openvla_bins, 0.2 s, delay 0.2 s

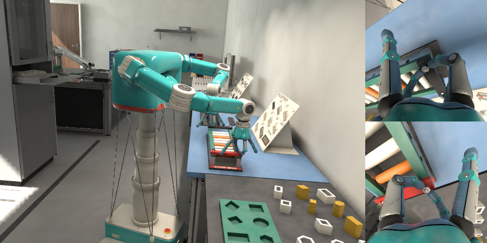R 255 143 1321, -7 96 28, 29 28 -91, 14, tips 0 -14 111, 86 0 117, 0 13 110, -86 0 117. L 163 24 1721, -6 96 27, -29 -27 92, 14, tips 0 14 110, 80 0 121, 0 -14 110, -85 0 118. Base. Camera 559, 6 -96 -27

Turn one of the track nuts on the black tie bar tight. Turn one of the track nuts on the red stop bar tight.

129 128 128 129 116 125 36 128 128 128 132 128 125 128 129 129 125 128 125 128 128 128 129 116 125 31 128 128 128 128 128 128 128 128 128 128 128 128 128 128 128
